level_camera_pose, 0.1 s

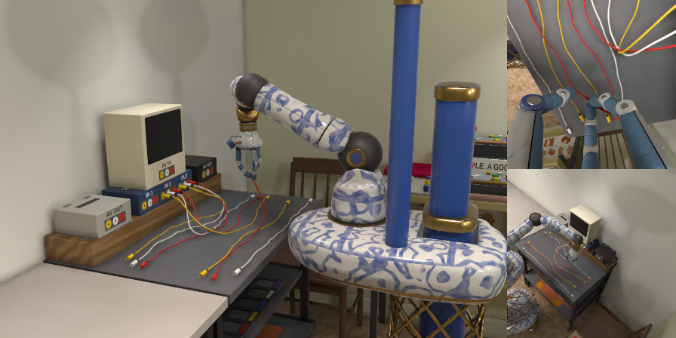R -19 470 1770, 2 100 -7, -32 7 94, 16, tips 0 -34 147, 6 2 145, -7 3 145. Base. Camera 608, 0 25 97, 100 2 0
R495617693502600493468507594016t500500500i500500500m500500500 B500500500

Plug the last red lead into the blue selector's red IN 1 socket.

R489615686502600495453506588001t500500499i493498496m505501498
